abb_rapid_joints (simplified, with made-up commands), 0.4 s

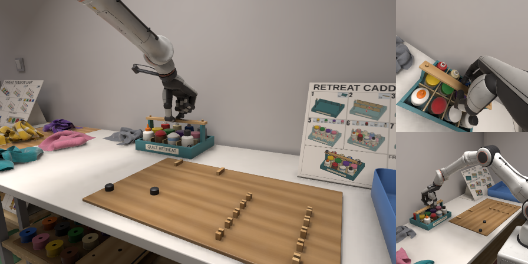R joints 11 47 72 0 29 -19, 846 -110 108, -1 1 -100, 100 -9 -1, 10, tips 24 43 154, 26 84 156, 9 64 89, -14 60 80, -31 59 72. Torso joints 511. Base. Camera -17 -573 298, 89 38 -23, 39 -92 -1
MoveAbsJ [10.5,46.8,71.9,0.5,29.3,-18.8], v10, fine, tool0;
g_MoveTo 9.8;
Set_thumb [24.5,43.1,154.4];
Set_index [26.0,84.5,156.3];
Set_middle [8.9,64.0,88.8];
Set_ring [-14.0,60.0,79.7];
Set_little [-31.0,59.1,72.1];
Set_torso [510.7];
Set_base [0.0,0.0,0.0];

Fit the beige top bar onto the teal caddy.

MoveAbsJ [10.5,47.0,71.8,0.5,29.2,-18.8], v10, fine, tool0;
g_MoveTo 8.9;
Set_thumb [24.6,42.0,154.4];
Set_index [26.0,85.5,156.3];
Set_middle [8.9,64.0,88.7];
Set_ring [-14.0,59.2,79.5];
Set_little [-30.3,58.7,72.5];
Set_base [-0.1,-0.2,0.0];
